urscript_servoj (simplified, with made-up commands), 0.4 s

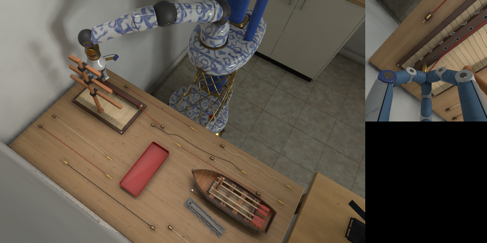R joints 16 63 -38 59 36 69 -69, 568 -332 115, -1 1 -100, 94 33 -1, 0, tips 0 -8 133, 7 4 134, -6 4 134. Torso joints 589. Base. Camera 1037 388 1152, -42 -22 -88, -55 83 6
servoj([0.2777, 1.0956, -0.6582, 1.0299, 0.6207, 1.2046, -1.2105])
rq_move(255)
set_thumb([0.000, -0.008, 0.133])
set_index([0.007, 0.004, 0.134])
set_middle([-0.006, 0.004, 0.134])
set_torso([0.589])
set_base([0.000, 0.000, 0.0000])

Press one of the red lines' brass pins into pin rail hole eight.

servoj([0.2885, 1.1164, -0.6425, 1.0391, 0.6282, 1.1708, -1.2263])
set_thumb([0.000, -0.004, 0.131])
set_index([0.003, 0.001, 0.131])
set_middle([-0.002, 0.001, 0.131])
set_base([0.000, 0.000, 0.0001])
